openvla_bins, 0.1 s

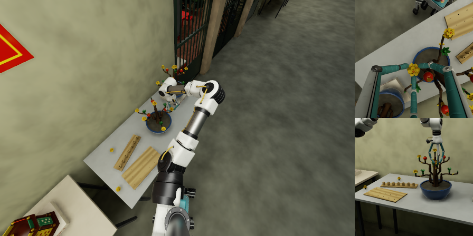R -52 -79 1134, 0 53 85, -100 -7 4, 32, tips 0 -23 199, 19 10 198, -19 11 199. Base. Head -83 58. Camera 1255, 0 -53 -85

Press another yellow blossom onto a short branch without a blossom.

129 130 131 128 128 128 24 128 131 126 125 126 126 131 126 125 128 128 128 128 128
